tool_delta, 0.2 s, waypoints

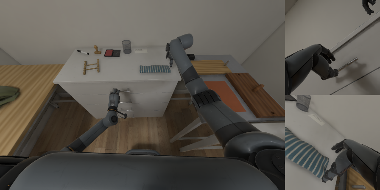R 211 455 646, 0 100 1, -4 -1 100, 92, tips 17 -8 123, 29 101 125, 6 101 125, -13 40 67. L -190 612 435, -2 57 82, 3 82 -57, 30, tips 17 -24 123, 26 -71 125, 6 -71 124, -13 -40 66. Base. Head 2 55. Camera 1398, 0 82 57, 100 0 0

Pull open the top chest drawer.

R500500501500500500499t500500500i500500500m500500500r500500500 L500496528500500500496t500499500i500500500m500500500r500500500 B500500500
